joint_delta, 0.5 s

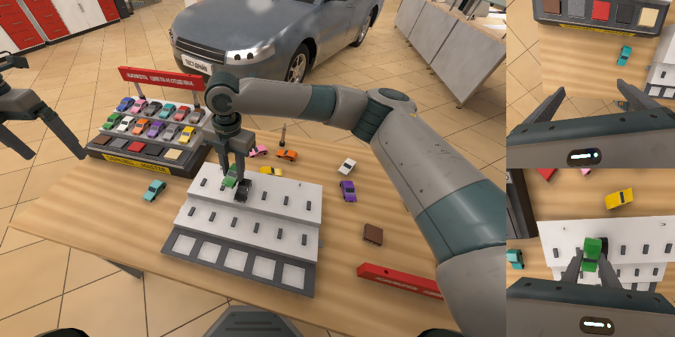R joints 85 9 -83 101 86 -98 118, 523 62 136, 0 -1 -100, -43 -90 1, 37. L joints 97 76 -81 105 96 -105 29, 505 521 238, 0 0 -100, 0 -100 0, 128. Torso joints 673. Base. Head 0 48. Camera 134 3 596, 67 0 -75, 0 -100 0

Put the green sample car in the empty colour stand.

R495335469442487525506463 L521499476500504505501500 B500500500 E499500
